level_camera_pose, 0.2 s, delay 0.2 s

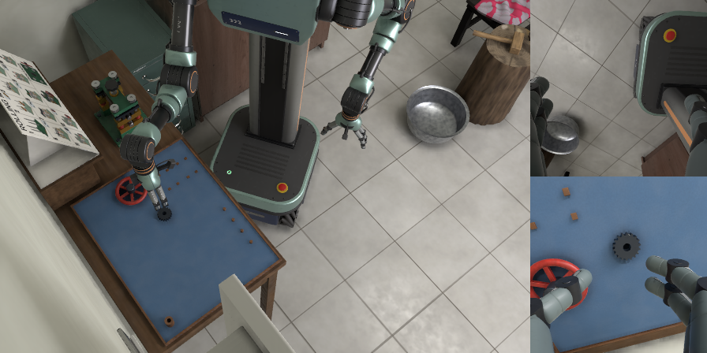R -287 1539 732, 6 99 -10, 48 -12 -87, 52, tips 0 -35 145, 12 34 146, -12 34 146. L 319 1772 1079, 0 100 0, -95 0 30, 126, tips 0 75 145, 12 -74 147, -12 -74 147. Base. Camera 2446, 2 89 46, 100 -2 0
R428885433506599490548488413052t500500500i500500500m500500500 L580943520500600500405500530126t500500500i500500500m500500500 B500500500

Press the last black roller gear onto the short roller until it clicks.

R432894429501600500553500415052
